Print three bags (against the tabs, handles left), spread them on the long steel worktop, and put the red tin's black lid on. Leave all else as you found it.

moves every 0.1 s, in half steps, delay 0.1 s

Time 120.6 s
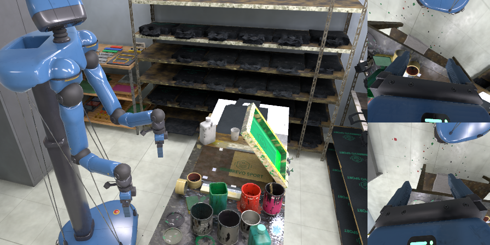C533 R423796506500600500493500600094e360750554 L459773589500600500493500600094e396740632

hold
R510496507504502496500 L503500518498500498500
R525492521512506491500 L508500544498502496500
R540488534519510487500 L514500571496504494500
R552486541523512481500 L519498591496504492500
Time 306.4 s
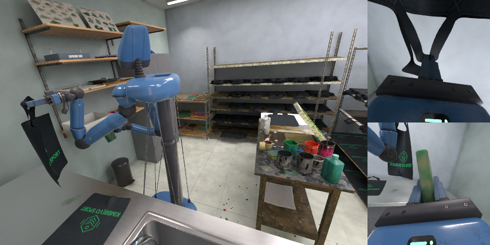C521 R322626579440475424433464565026e435656612 L305536451435504425576500434002e330612493

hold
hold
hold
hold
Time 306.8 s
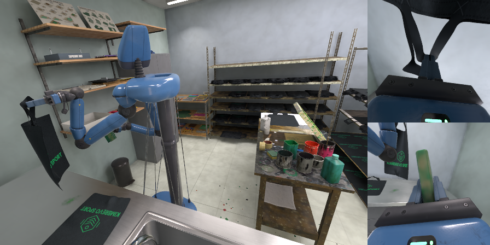C521 R322626579440475424433464565026e435656612 L305536451435504425576500434002e330612493

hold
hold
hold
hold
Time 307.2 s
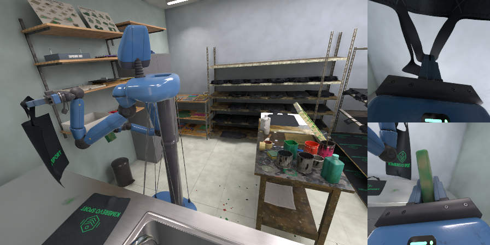C521 R322626579440475424433464565026e435656612 L305536451435504425576500434002e330612493

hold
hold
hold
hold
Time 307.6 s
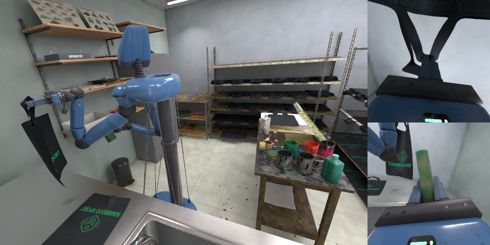C521 R322626579440475424433464565026e435656612 L305536451435504425576500434002e330612493

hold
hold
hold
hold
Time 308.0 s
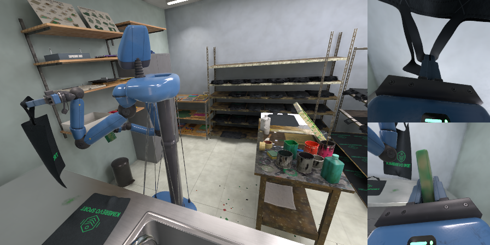C521 R322626579440475424433464565026e435656612 L305536451435504425576500434002e330612493

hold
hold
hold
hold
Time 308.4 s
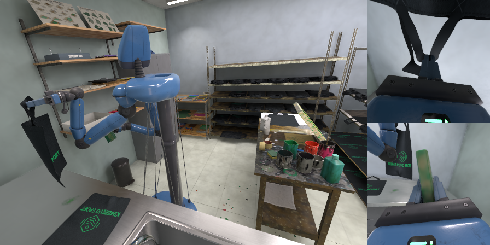C521 R322626579440475424433464565026e435656612 L305536451435504425576500434002e330612493

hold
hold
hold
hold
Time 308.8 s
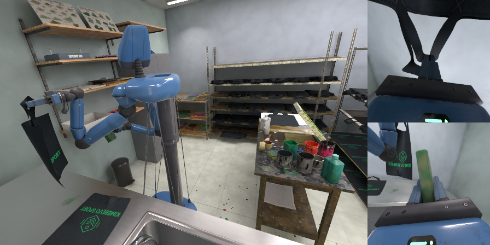C521 R322626579440475424433464565026e435656612 L305536451435504425576500434002e330612493

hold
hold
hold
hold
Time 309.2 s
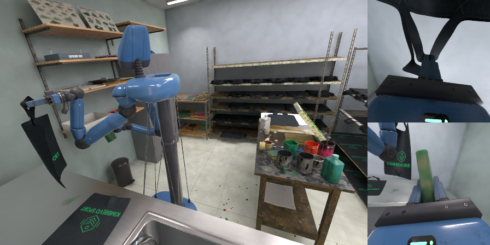C521 R322626579440475424433464565026e435656612 L305536451435504425576500434002e330612493

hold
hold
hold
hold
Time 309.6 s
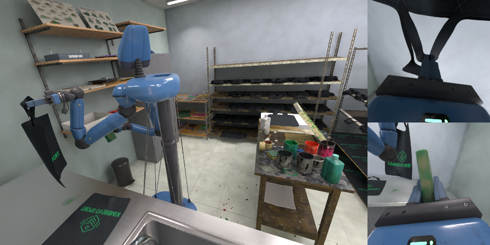C521 R322626579440475424433464565026e435656612 L305536451435504425576500434002e330612493

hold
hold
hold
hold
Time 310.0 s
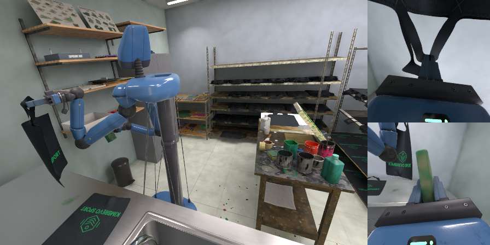C521 R322626579440475424433464565026e435656612 L305536451435504425576500434002e330612493

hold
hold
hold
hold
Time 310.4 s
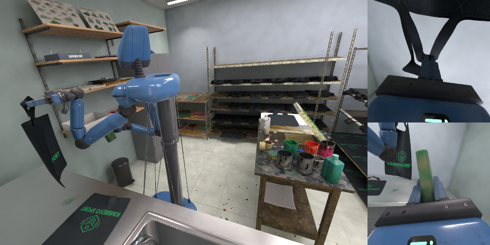C521 R322626579440475424433464565026e435656612 L305536451435504425576500434002e330612493

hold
L502502528500498500500
L506504560500494500500
L508504586500492500500
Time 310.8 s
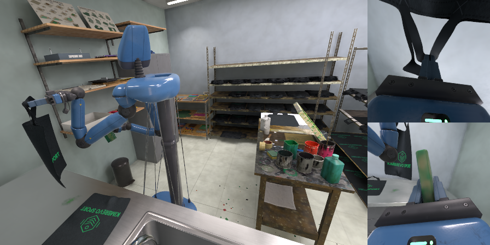C521 R322626579440475424433464565026e435656612 L305536455435504424576500435002e330612496

L508504602500490500500
L509506608498490500500
L509506606498490500500
L510508602500488502500
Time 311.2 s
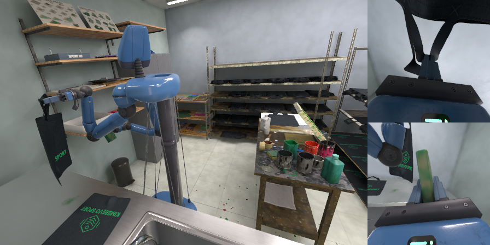C521 R322626580440475424433464565026e435656612 L307538477441504419581499441002e332614523

L510514598500488500500
L509530594500492500500
L510548586500494500500
L511570569500494500500
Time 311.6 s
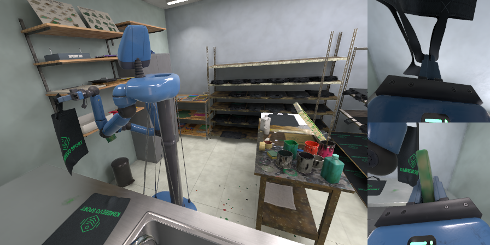C521 R322626579440475424433464565026e435656612 L309543499447503415585500447002e343619545

L510586551
L509598533
L510602523
L511602520
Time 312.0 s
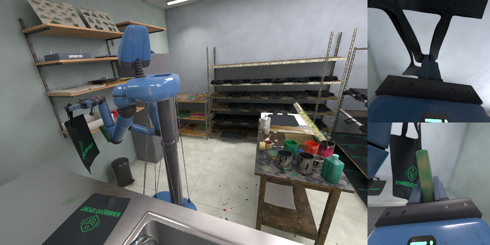C521 R322626579440475424433464565026e435656612 L311563510449503414586500449002e360634545

L509602521
L506602513
L500600500
L486584466504500497500
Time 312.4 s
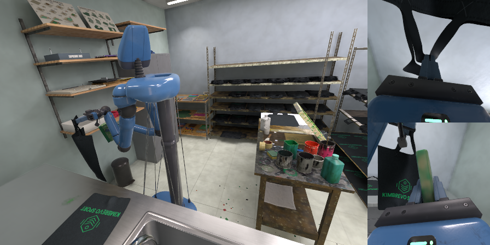C521 R322626579440475424433464565026e435656612 L313586513449503414586500449002e376648535

L473568433
L466556416504500497500
L464550413504500497500
L464546413504500499500
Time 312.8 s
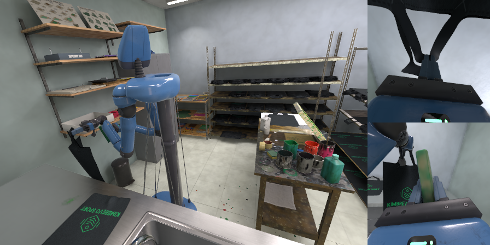C521 R322626579440475424433464565026e435656612 L307601499449506414586500449002e384654522

L466544414504500499500
L466546414504502497500
L464548415504502497500
L464552415506500497500
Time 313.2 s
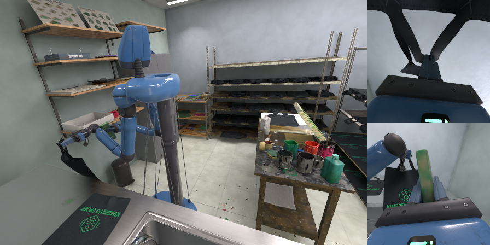C521 R322626579440475424433464565026e435656612 L299612479450509414586500449002e388656514

L466554416507500495500
L467558418509502494500
L467562420509502494500
L467564422509500494500
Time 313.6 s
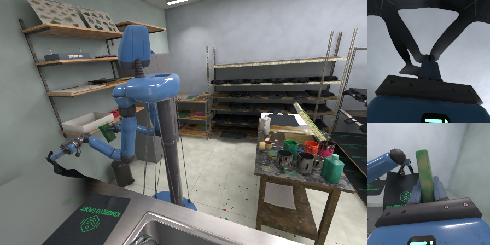C521 R322626579440475424433464565026e435656612 L291625461450516415586500449002e389657508

L467564424511500494500
L467564424511502492500
L465564423511502492500
L465562423513502494500
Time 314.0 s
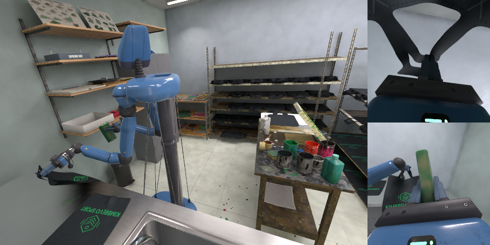C521 R322626579440475424433464565026e435656612 L285640444451526416586500450002e387656504

L467560420513500492500
L465558419513500492500
L465556419515502492500
L465556419515502492500
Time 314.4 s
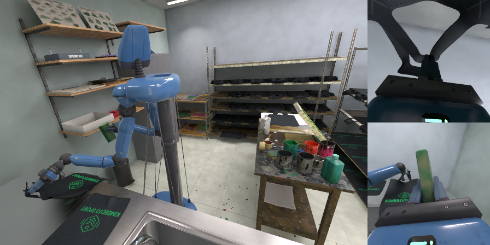C521 R322626579440475424433464565026e435656612 L277655426453537420587500450002e379653498

L464554417515502492500
L465552419515502490500
L465550423515504490500
L466548427513508492500
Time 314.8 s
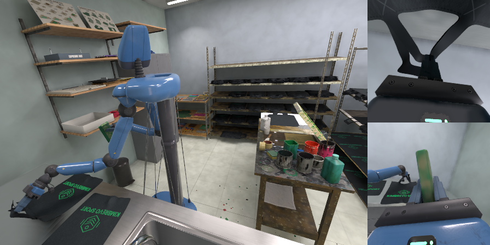C521 R322626579440475424433464565026e435656612 L270668408456549425586500449002e369647488

L466546430511510492500
L469542436511512492500
L470538442509514494500
L473532448508514497500
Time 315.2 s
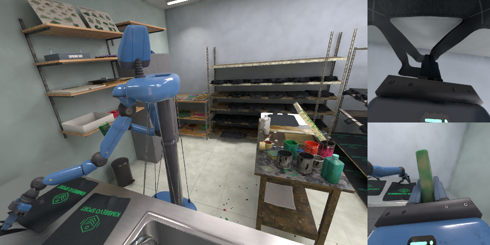C521 R322626579440475424433464565026e435656612 L263679393454558433582500443002e359637476

L479524457506512497500
L488512476504508497500
hold
hold
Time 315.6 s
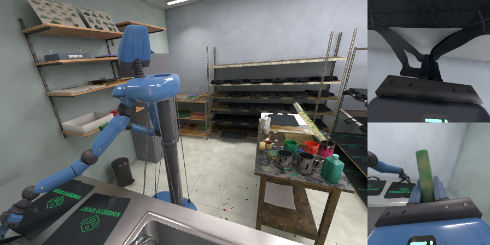C521 R322626579440475424433464565026e435656612 L260684386451562439578500438002e351626467

hold
hold
hold
L500498500500500500540
L500498500500500500540
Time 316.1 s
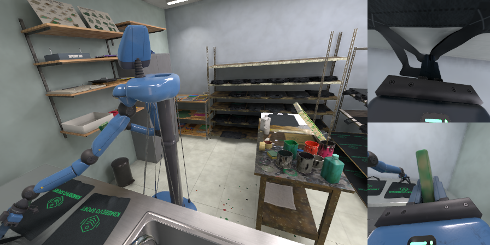C521 R322626579440475424433464565026e435656612 L260684386451562439578500438002e351626466

L500498500500500500540
L500498500500500500540
L500498500500500500540
L500500500500500500527
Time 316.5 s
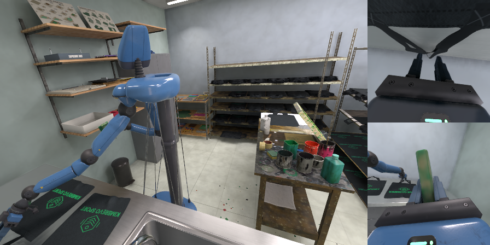C521 R322626579440475424433464565026e435656612 L260684386451562439578500438041e351626466

hold
hold
R497502509506502499500 L505484505
R492508524514502498500 L512458514
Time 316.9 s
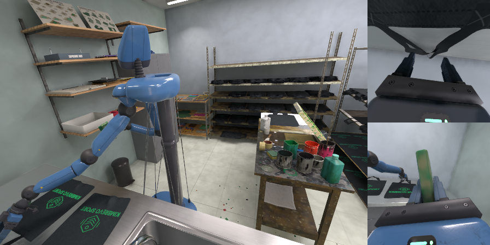C521 R322626579440475424433464565026e435656612 L259684386451562439578500438068e351625466

R488514536522504498500 L521442529498504498500
R485520547530506497500 L529436544495512495500
R482522554534506497500 L533448551493522493500
R481522556536508494500 L533470553492530489500
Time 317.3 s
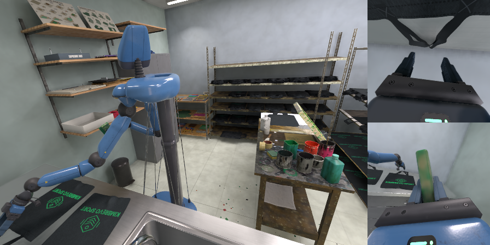C521 R319630587437489423434455560026e430657610 L264673392450562440576498434068e359636473

R480522554536508494500 L531490554490532487500
R478522554536506496500 L531496554490534487500
R479522556536506496500 L531496554490534487500
R481522558536508496500 L531494554490534487500
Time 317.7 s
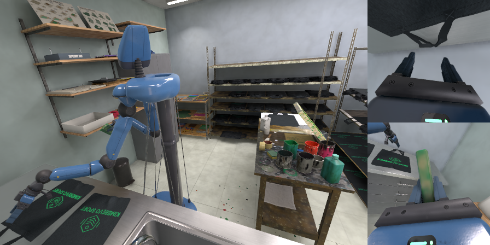C521 R315635599433512427435442549026e421658612 L271668404441563449557487419068e370645480

R481522558536508496500 L531494554490534487500
R481522558536508496500 L531492554490534487500
R484520553532506495500 L533494553492534487500
R487514543526504496500 L533496553492534487500
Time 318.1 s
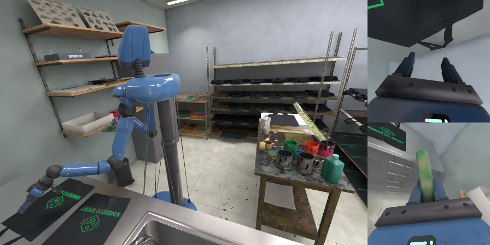C521 R310640612430533437436432536026e413659616 L278667416435565460532475409068e378651485

R490508528518504497500 L531496554490534487500
R496502513 L531494556490534487500
L533494555490532487500
L535494553492532487500
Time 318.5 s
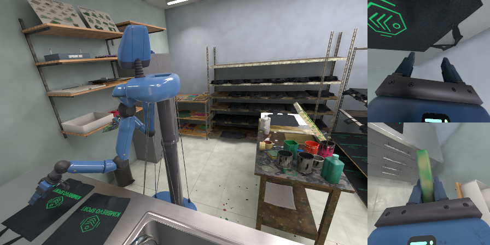C521 R308643619429543444435430529026e409658618 L285666429433569472505466406068e385654490

L533494553492534487500
L533496553490534487500
L533496553490534485500
L535494555492534485500
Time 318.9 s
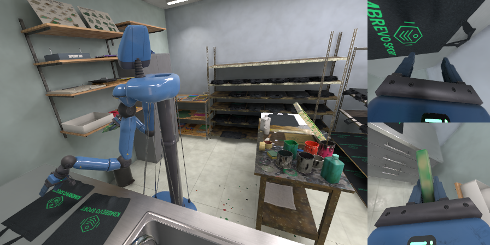C521 R308643619429542444435430529026e410658618 L293664441434573483478460411068e390656493

L535494555492534487500
L535494553492534487500
L535496553490532487500
L535494553490532487500
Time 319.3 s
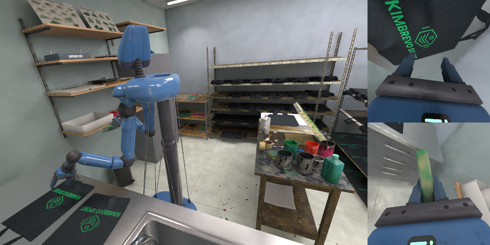C521 R308643619429542444435430529026e410658618 L301663453439579495451457424068e393657496

L532496549492532487500
L526496538494526491500
L518496525497516494500
L508498511
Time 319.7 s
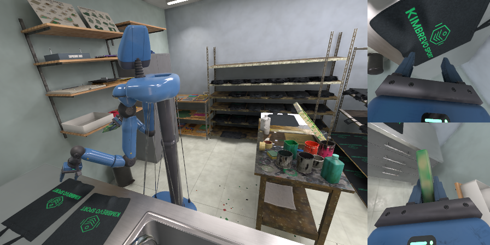C521 R308643619429542444435430529026e410658618 L308662464446584502432458440068e395657499

L502500502500502498500
hold
R500500500502500500500
hold
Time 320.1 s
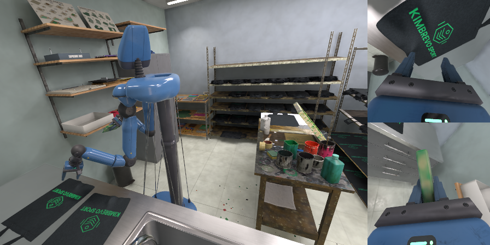C521 R308643619429542444435430529026e410658618 L309662465447585503429458443068e395657499

hold
R502498500
B498500503
B496499508
B493498514
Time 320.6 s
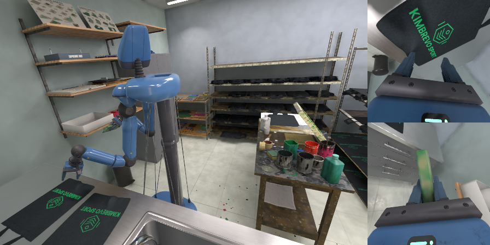C521 R308643618429543444435430528026e410658618 L309662465447585503430458442068e396657499

B490497521
B487496527
B485495533
B482494538
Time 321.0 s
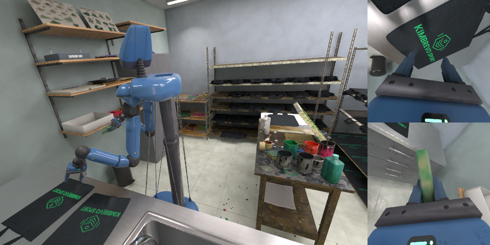C521 R309643612433543439433430524026e410658617 L319662458447585500433459438068e404657497

B479493543
B477492549
B475491554
B473490558
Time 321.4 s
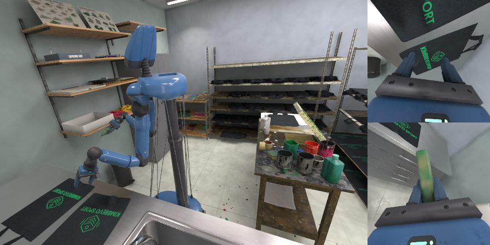C521 R312643598442543431431430515026e412658617 L343662447448585493442459430068e421657497

B471490563
B469489567
B467488570
B466488573
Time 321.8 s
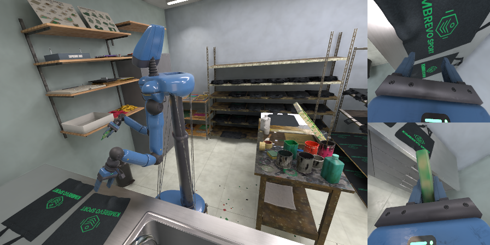C521 R320643578456543421429430501026e414658616 L379662436450585483457458420068e447657500

B465487576
B464487578
B463486580
B462486581
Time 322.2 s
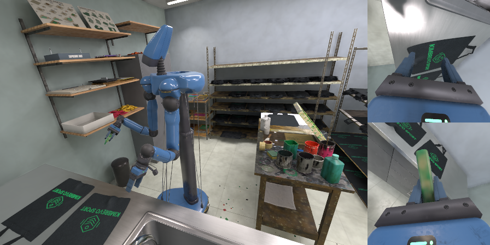C521 R335643557476543413431430485026e417658616 L426662433455585472477459412068e476657511

B461486583
B462486583
B462485583
B462485582
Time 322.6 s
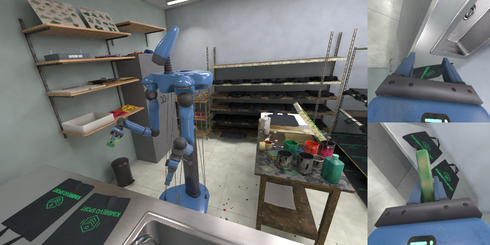C521 R356643539499543410437430467026e421658617 L475662442464585461500458409068e504657530

B462486581
B463487580
B464487578
L500500500 B465487575
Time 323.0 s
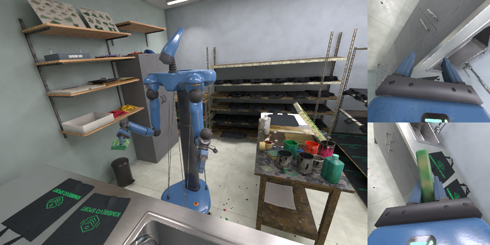C521 R380643527522543412447430453026e424658618 L520662463475585453523458412068e526657555

B466488573
B468489570
B470489566
B471489561
